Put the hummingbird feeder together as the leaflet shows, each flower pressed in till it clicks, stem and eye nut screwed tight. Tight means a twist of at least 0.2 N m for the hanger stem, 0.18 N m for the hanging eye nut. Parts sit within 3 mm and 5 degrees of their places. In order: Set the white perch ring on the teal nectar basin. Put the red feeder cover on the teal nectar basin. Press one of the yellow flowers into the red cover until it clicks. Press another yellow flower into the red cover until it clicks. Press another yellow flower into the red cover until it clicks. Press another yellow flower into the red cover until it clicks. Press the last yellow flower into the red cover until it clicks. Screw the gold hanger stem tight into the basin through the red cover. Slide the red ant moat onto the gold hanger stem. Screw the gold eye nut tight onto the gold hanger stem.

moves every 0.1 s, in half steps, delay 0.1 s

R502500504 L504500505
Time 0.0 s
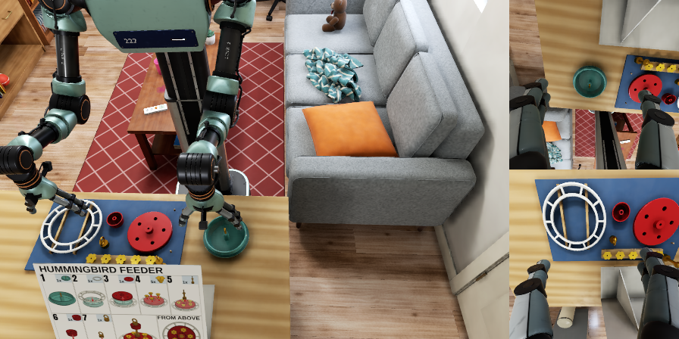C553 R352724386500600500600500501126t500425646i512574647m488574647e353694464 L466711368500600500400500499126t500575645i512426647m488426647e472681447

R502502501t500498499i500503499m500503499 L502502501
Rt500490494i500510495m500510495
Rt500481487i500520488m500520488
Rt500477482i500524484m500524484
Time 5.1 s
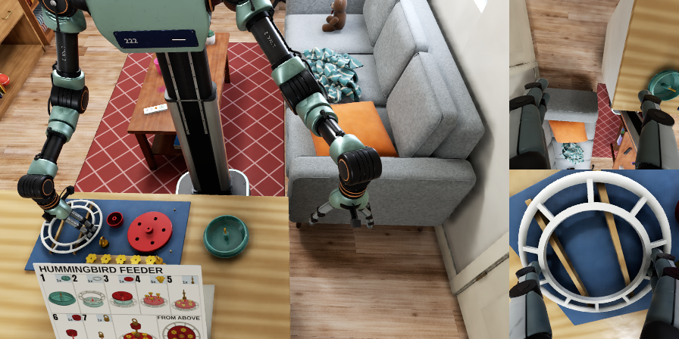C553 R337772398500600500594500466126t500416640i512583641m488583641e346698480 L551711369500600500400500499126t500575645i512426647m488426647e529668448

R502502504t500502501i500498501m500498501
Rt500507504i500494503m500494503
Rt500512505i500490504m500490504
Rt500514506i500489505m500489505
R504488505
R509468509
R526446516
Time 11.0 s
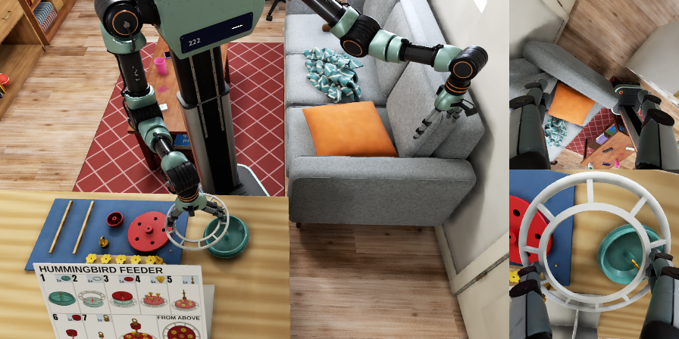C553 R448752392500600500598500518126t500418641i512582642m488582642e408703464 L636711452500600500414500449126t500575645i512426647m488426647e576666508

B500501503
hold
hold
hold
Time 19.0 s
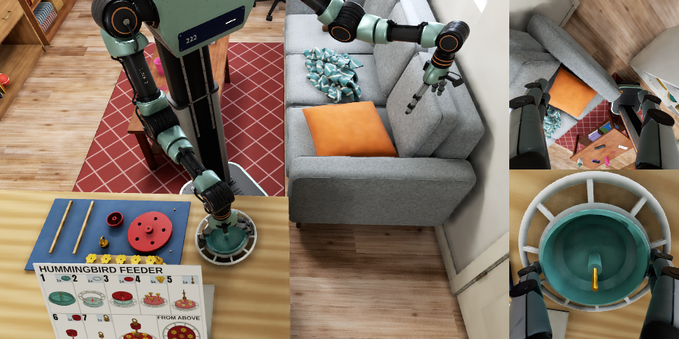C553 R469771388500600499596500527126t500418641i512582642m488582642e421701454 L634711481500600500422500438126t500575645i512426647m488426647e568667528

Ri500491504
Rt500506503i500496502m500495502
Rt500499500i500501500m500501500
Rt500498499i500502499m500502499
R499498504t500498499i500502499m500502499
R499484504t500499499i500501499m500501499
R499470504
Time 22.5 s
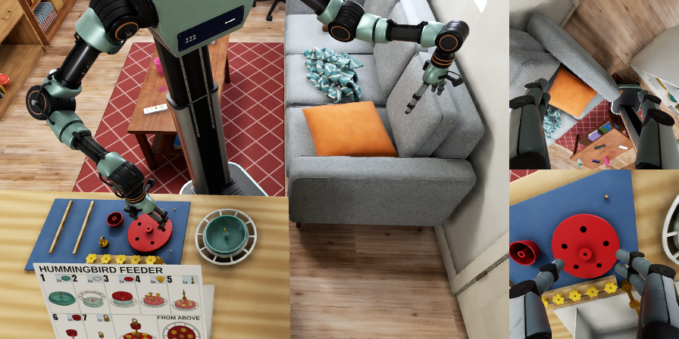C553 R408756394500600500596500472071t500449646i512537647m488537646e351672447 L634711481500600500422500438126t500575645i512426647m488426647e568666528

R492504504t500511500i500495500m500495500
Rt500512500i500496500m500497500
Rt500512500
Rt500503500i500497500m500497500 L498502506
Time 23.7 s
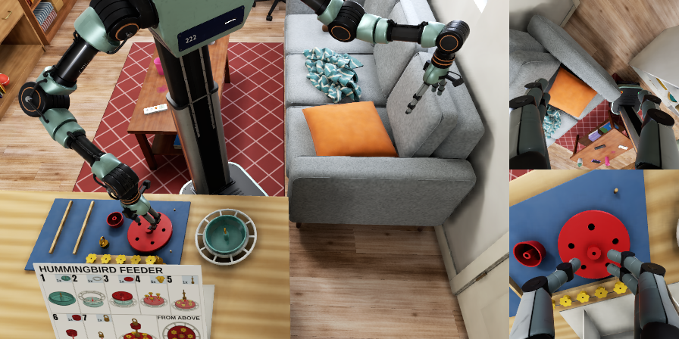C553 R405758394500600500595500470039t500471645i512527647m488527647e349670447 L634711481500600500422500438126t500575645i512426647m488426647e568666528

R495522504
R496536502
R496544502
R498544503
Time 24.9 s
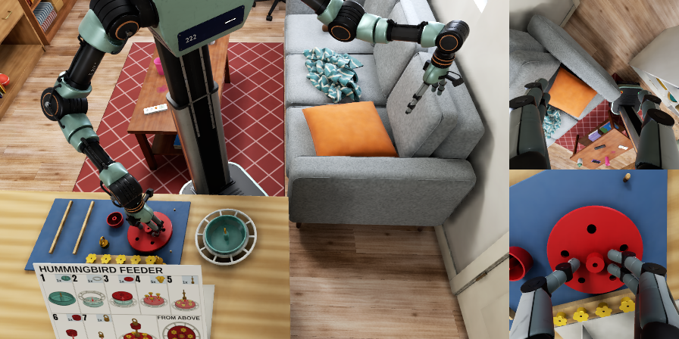C553 R404769393500600500595500470040t500470645i512527646m488527646e356680453 L634711481500600500422500438126t500575645i512426647m488426647e568666528

Rt500512500
Rt500509497i500493498m500493498
Rt500517492i500487495m500487495
Rt500523488i500482492m500481492
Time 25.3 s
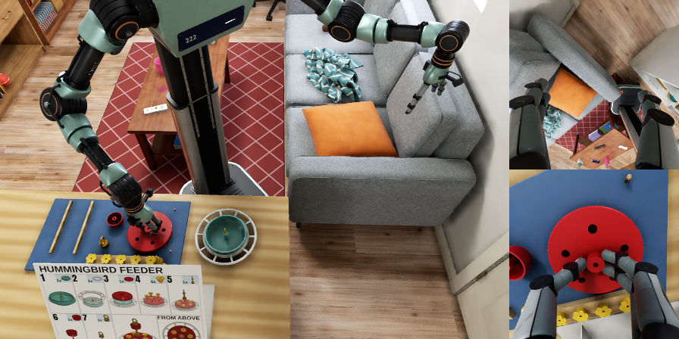C553 R404769393500600500596500471020t500481645i512518646m488518646e356680453 L634711481500600500422500438126t500575645i512426647m488426647e568666528

R498498503500502500500 L498502506
Ri500482493
hold
R502496504499502502500
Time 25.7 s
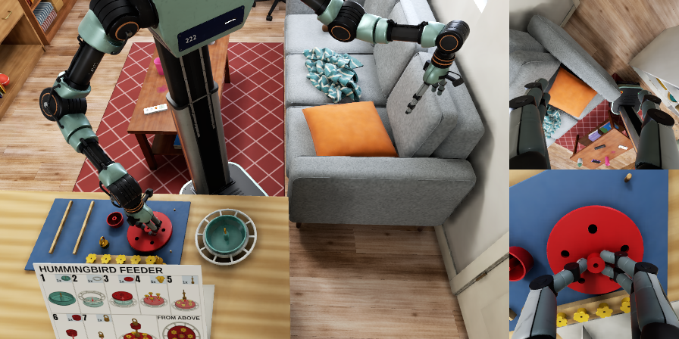C553 R404769393500600500595500470016t500483643i512517645m488516645e356680453 L634711481500600500422500438126t500575645i512426647m488426647e568666528

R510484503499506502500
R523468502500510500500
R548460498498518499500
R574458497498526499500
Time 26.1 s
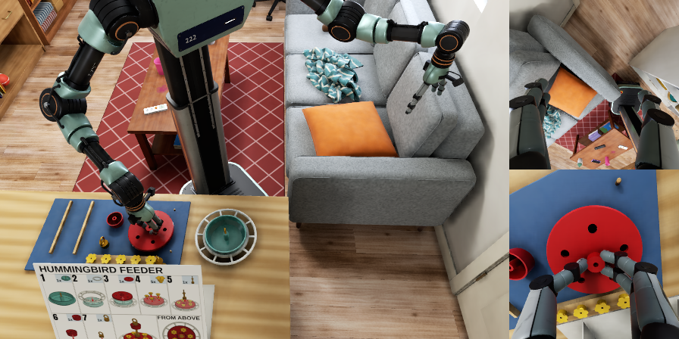C553 R407766393500600500594500466016t500483643i512517645m488516645e356680452 L634711481500600500422500438126t500575645i512426647m488426647e568666528

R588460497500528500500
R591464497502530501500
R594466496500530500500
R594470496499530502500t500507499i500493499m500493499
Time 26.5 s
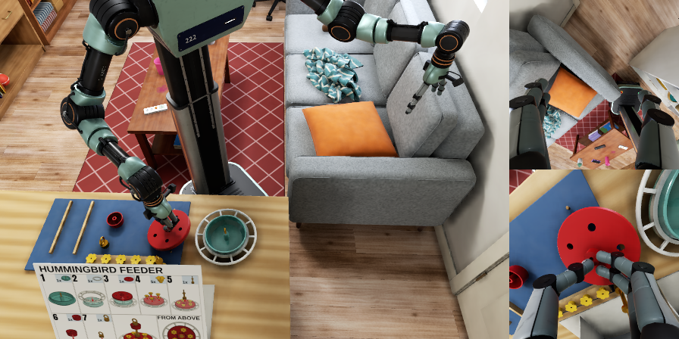C553 R424757392500600500585500447000t500497637i512506641m488505641e369690453 L634711481500600500422500438126t500575645i512426647m488426647e568666528

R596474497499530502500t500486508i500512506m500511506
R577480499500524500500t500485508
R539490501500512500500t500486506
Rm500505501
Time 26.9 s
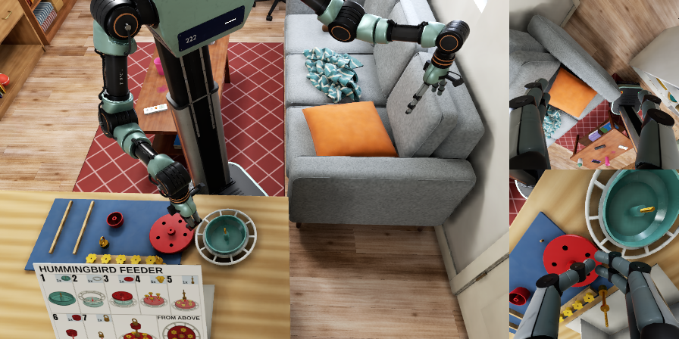C553 R443751390500600500572500431005t500489643i512512645m488511645e391699454 L634711481500600500422500438126t500575645i512426647m488426647e568666528

hold
R498500503t500498500i500502500m500502500 L494500505
R484502506500506500500t500490500i500510500m500510500
R461506509500514500500t500488500i500512500m500512500
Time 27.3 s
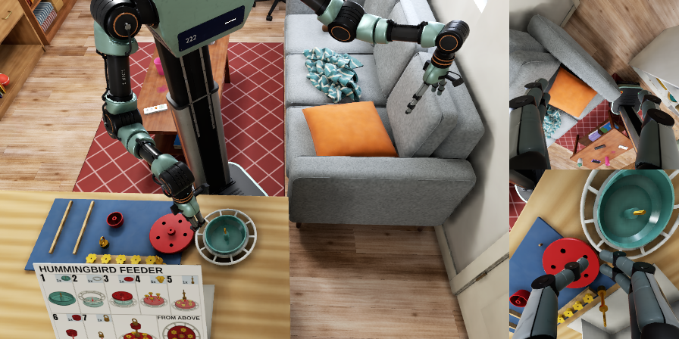C553 R444751390500600500571500430016t500483645i512516647m488516646e393700454 L634710481500600500422500438126t500575645i512426647m488426647e568667529

R434514509500524500500
R414522510498530499500 L498500506
R419524510498528499500
R440522508500520500500
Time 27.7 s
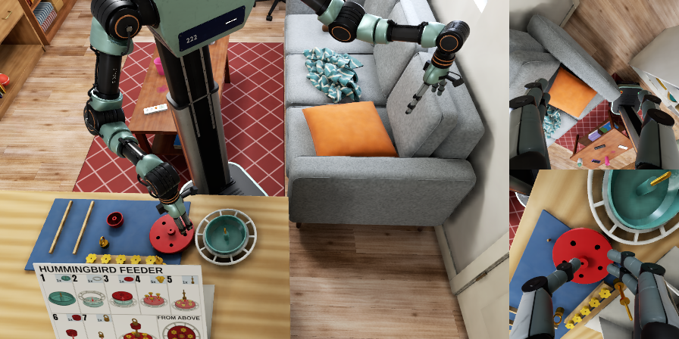C553 R432754391500600500559500419039t500471645i512527647m488527646e377694453 L634711481500600500422500438126t500575645i512426647m488426647e568667528

R468516507500512500500
R491506506
hold
hold
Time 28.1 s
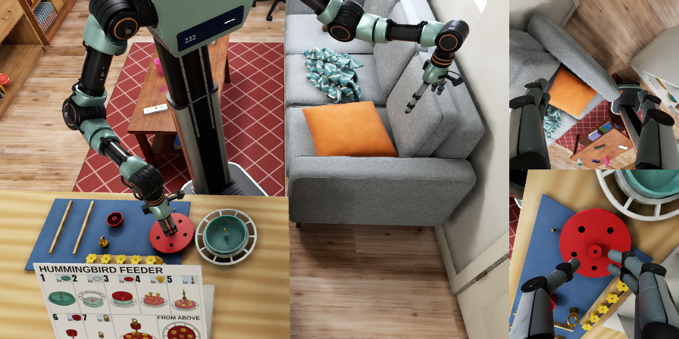C553 R423757392501600500550500413040t500471645i512528647m488528646e368689453 L634710481500600500422500438126t500575645i512426647m488426647e568666528

R499516504
R499532504
R499546504
R502550504499500502500
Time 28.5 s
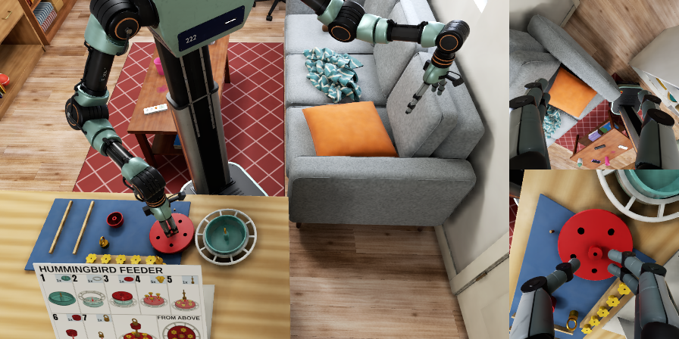C553 R423760392500600500550500414040t500471645i512528647m488528646e369690454 L634710481500600500422500438126t500575645i512426647m488426647e568666528

R502542504
R502532504
R499516504500500500500
R496508505
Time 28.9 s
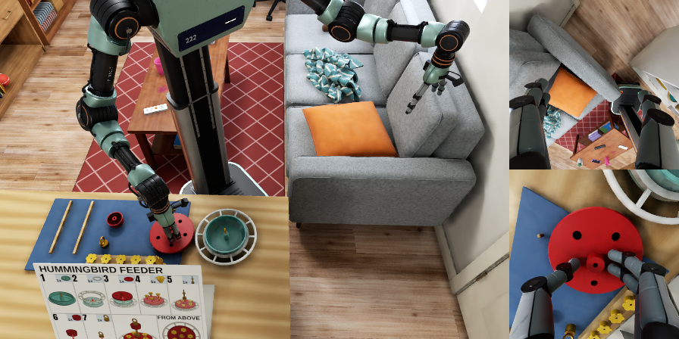C553 R424769392500600500550500414039t500471645i512527646m488527646e375694456 L634710481500600500422500438126t500575645i512426647m488426647e568666528

Rm500502501
hold
Rt500503500i500497501m500498501
R496504505502498501500t500511501i500489501m500490501
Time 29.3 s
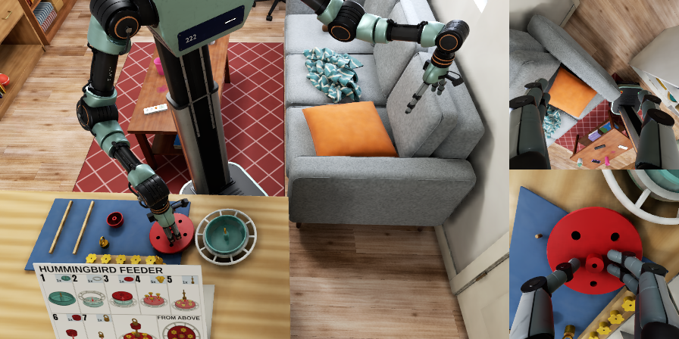C553 R424769392500600499550499414039t500471645i512527646m488527646e375694456 L634710481500600500422500438126t500575645i512426647m488426647e568666528

R496502505m500489501
Rt500505500i500496500m500496500
Rt500509496i500494498m500495498
Rt500517492i500489495m500489495
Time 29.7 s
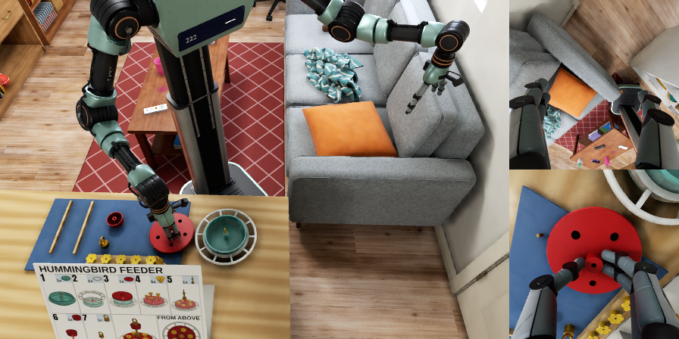C553 R424769392500600500551500414023t500479646i512519647m488519647e374694456 L634710481500600500422500438126t500575645i512426647m488426647e568666528

Rt500523488i500483493m500483493
Rm500485494
Rt500522490i500483494m500482494
R499500504500502500500
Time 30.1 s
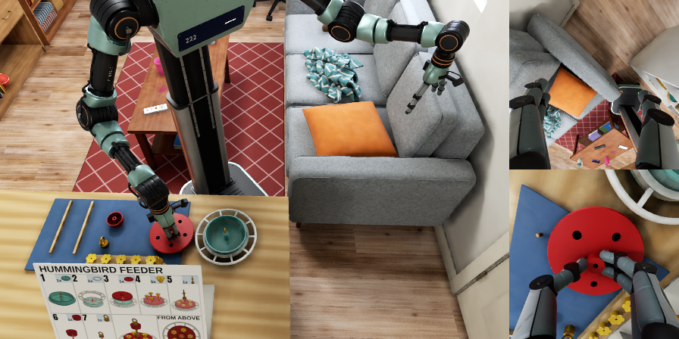C553 R424769392500600500551500414016t500483644i512516645m488517645e374694456 L634710481500600500422500438126t500575645i512426647m488426647e568666528

R499496504
R499478504500504500500
R500454503500506500500
R504426498500510500500
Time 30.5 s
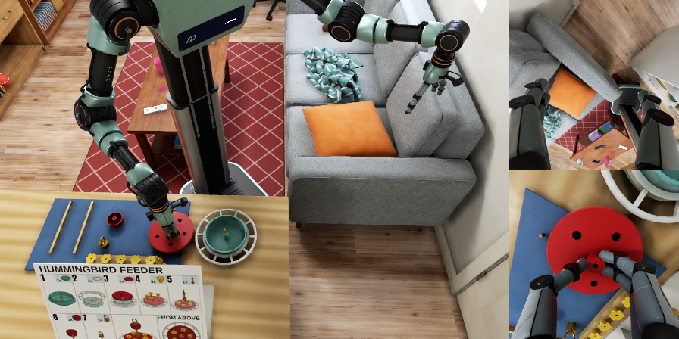C553 R424766392500600500549500413016t500483644i512516646m488517646e373693456 L634710481500600500422500438126t500575645i512426647m488426647e568666528

R507408493500514500500
R516402484500516500500
R528402475502518501500
R542412466502518501500
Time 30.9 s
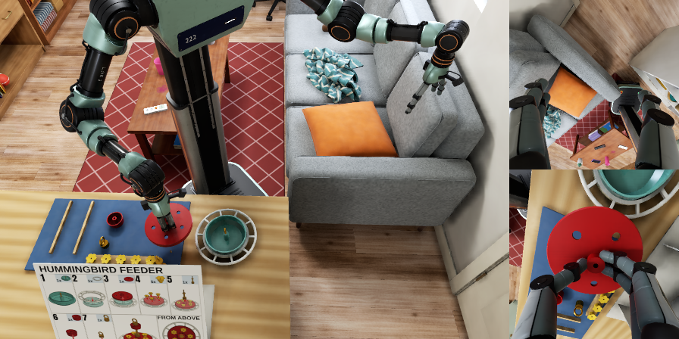C553 R426746389500600500539500408016t500483644i512516646m488517646e368688449 L634710481500600500422500438126t500575645i512426647m488426647e568666528

R554424460499516502500
R571446460499516502500
R585470468500518500500
R594496486500518500500
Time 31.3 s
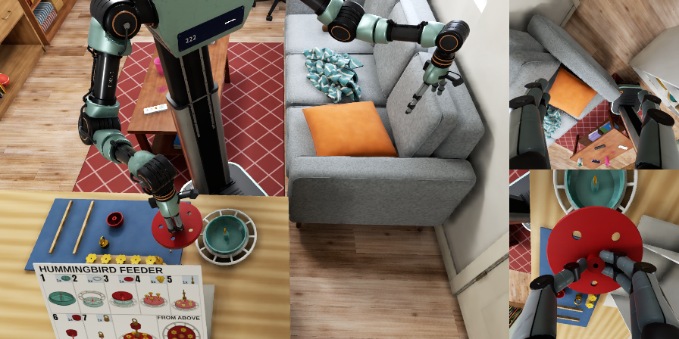C553 R439732380500600500527500404016t500483644i512516646m488517646e382691439 L634710481500600500422500438126t500575645i512426647m488426647e568666528

R597520509500516500500
R591542528499516502500
R580554540497516500500
R566562545498516499500
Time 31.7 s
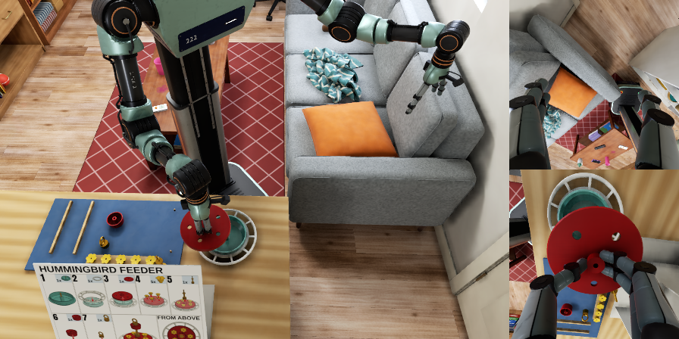C553 R460737382499600501514501401016t500483644i512516646m488517646e409698444 L634711481500600500422500438126t500575645i512426647m488426647e568667529

R553570543498514499500
R532562531497510500500
R514546515498506499500
R504526508
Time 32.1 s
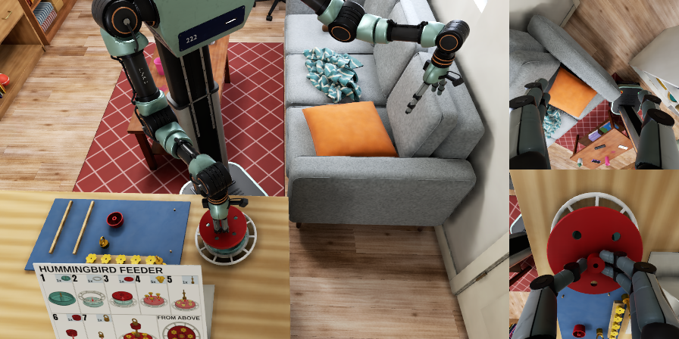C553 R469751389499600500505500400016t500483644i512516646m488517646e420701454 L634710481500600500422500438126t500575645i512426647m488426647e568667529

R499508504500500500500i500483493m500482492
hold
R501500506
hold
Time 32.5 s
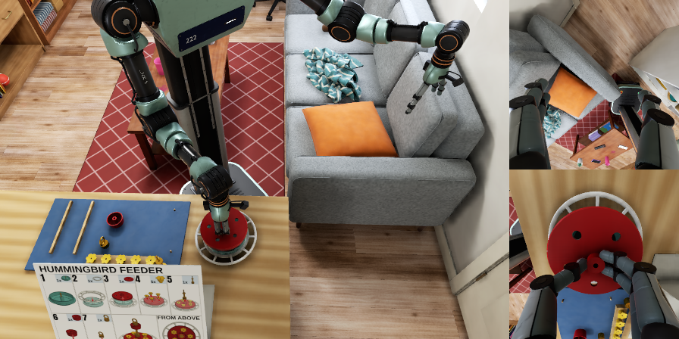C553 R469753389500600500505500400016t500483644i512516646m488517646e420701455 L634710481500600500422500438126t500575645i512426647m488426647e568667528

hold
hold
R502500504
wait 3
R499502504
R500506503
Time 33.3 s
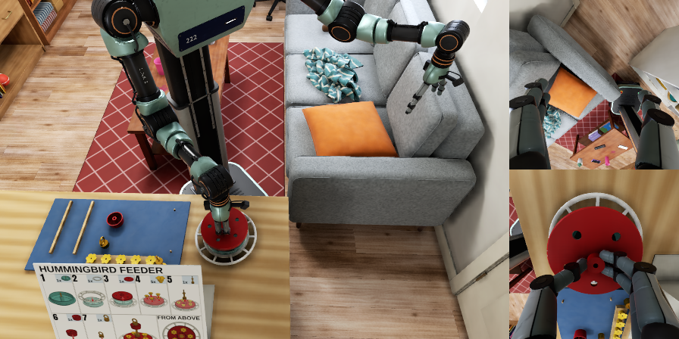C553 R470753389500600500505500400016t500483644i512516646m488517646e421701455 L634710481500600500422500438126t500575645i512426647m488426647e568667529

R500506503
R500504503
hold
hold
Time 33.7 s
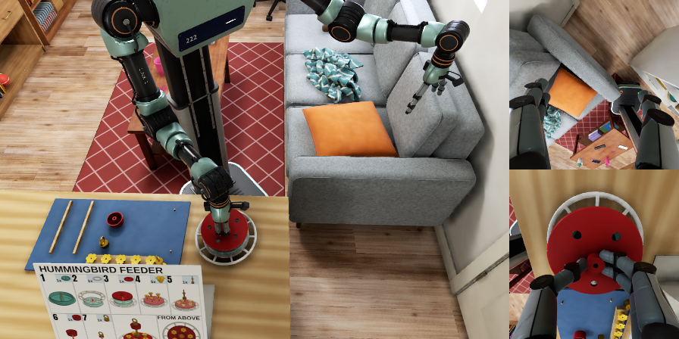C553 R470754388500600500505500400016t500483644i512516646m488517646e421701455 L634710481500600500422500438126t500575645i512426647m488426647e568667529

hold
R499502504
R499508504
R502512504
R502512504
R501510506
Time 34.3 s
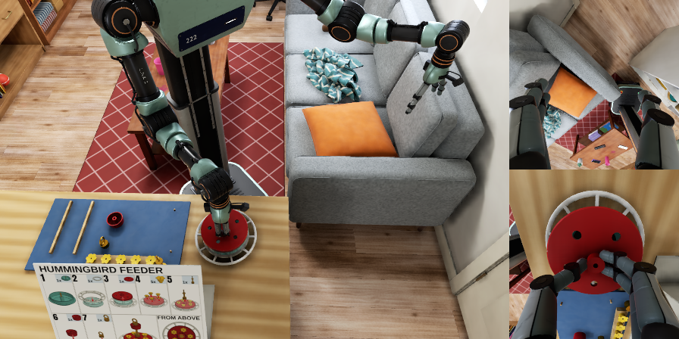C553 R470756388500600500505500400016t500483644i512516646m488516646e421701455 L634710481500600500422500438126t500575645i512426647m488426647e568667529

R499510504
R499514504
R500512503
R500512503
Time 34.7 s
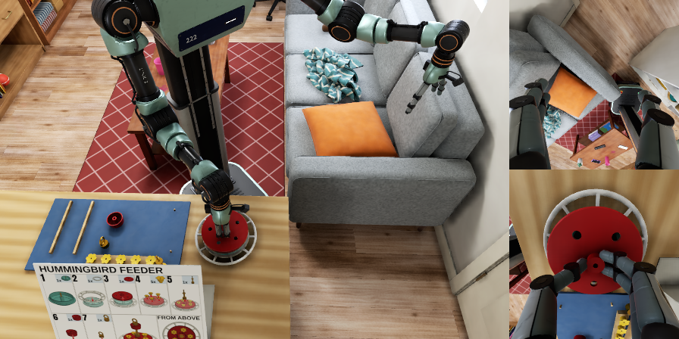C553 R470758388500600500505500400016t500483644i512516645m488516645e421701455 L634710481500600500422500438126t500575645i512426647m488426647e568667528

R500512503
R500510503
R500510503
R499512504
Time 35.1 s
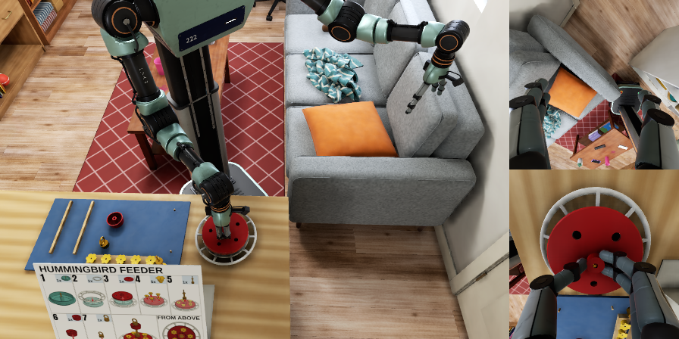C553 R470760388500600500505500400016t500483644i512515645m488516645e421701455 L634710481500600500422500438126t500575645i512426647m488426647e568667528

R500512503
R500512503
hold
R499498504 L496500505
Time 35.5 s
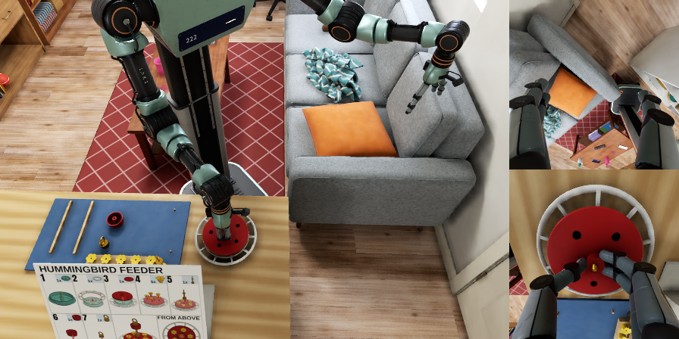C553 R470763388500600500505500400016t500483644i512515645m488516645e421701455 L634710481500600500422500438126t500575645i512426647m488426647e568667528

hold
hold
hold
hold
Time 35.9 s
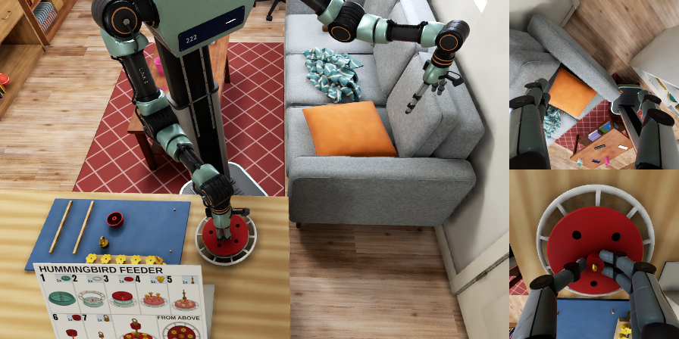C553 R470763388500600500505500400016t500483644i512515645m488516645e421701455 L634710481500600500422500438126t500575645i512426647m488426647e568667528

Ri500485494m500484494
Rt500511496i500492497m500492497
Rt500499500i500500501m500500501
Rt500498500i500501500m500501500
R499496504t500498500i500503500m500503500
R499476504t500497499i500504499m500504499
R497454508t500493500i500508500m500507500
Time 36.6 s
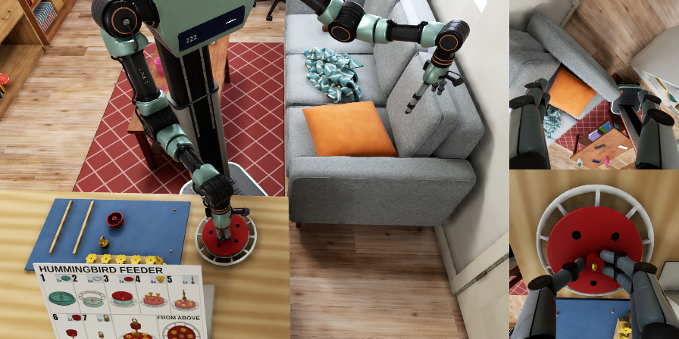C553 R470762388500600500505500400021t500480645i512517646m488518646e421701455 L634710481500600500422500438126t500575645i512426647m488426647e568667528

R479436519500502500500i500508501m500507501
R455428534500504500500t500495501i500506501
R437432543500506500500 L497502508
R422442547500506500500
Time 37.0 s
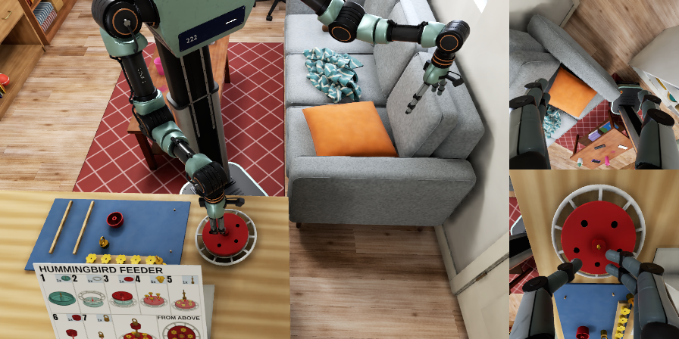C553 R465749391500600500503500400035t500474645i512525646m488525646e415702457 L634710481500600500422500438126t500575645i512426647m488426647e568667528

R413448546502506501500i500501500m500501500
R410452539502506501500
R412458526
R415462512502504501500t500499500
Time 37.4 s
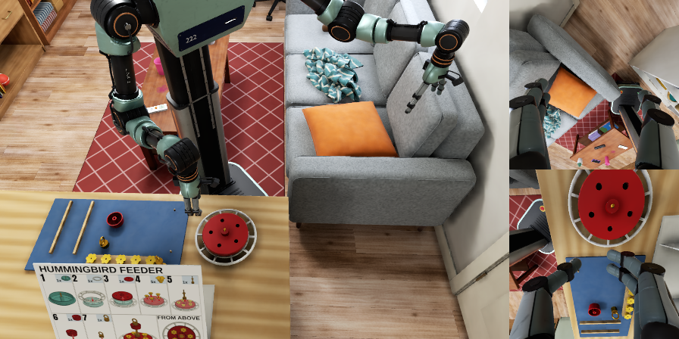C553 R447737400500600499498499400037t500473645i512526646m488526647e393701459 L634710481500600500422500438126t500575645i512426647m488426647e568667529

R421468497502506501500
R426476479
R431482465500504500500
R431492445500506500500
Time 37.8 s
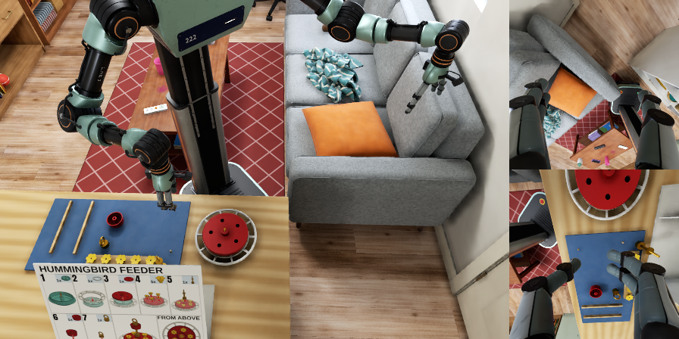C553 R430730399500600500495500400038t500472645i512527646m488527647e364683445 L633710481500600500422500438126t500575645i512426647m488426647e568666528

R435504426500506500500
R444522413500506500500
R457540412500506500500
R468562421498506499500
